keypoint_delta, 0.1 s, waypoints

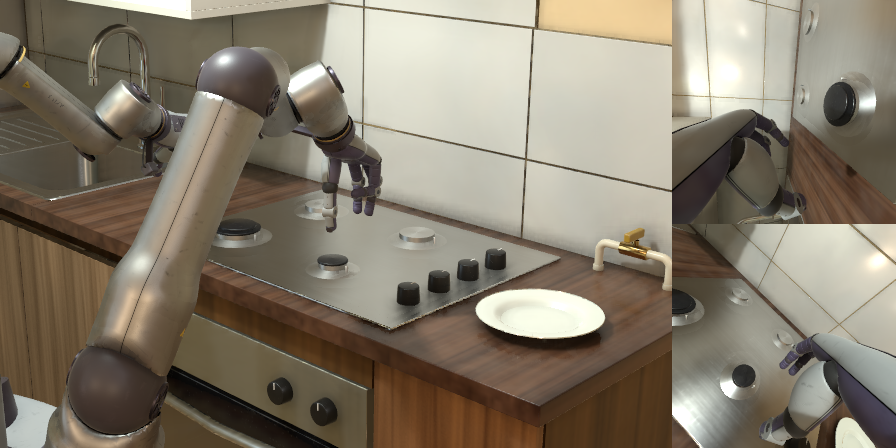R 20 536 1696, 1 100 1, 54 -1 84, 79, tips 17 3 137, 27 98 138, 6 98 137, -11 30 88. L -278 527 1956, -24 67 70, -90 11 -42, 42, tips 16 -7 137, 26 -94 138, 6 -36 98, -11 -31 88. Camera 654, 0 31 95, 100 0 0

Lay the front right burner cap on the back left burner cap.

R484533540501500505498500495t500507500i500497500m500497500r500499498 L459488516491500492478501498t500500500i500500500m500500500r500500499
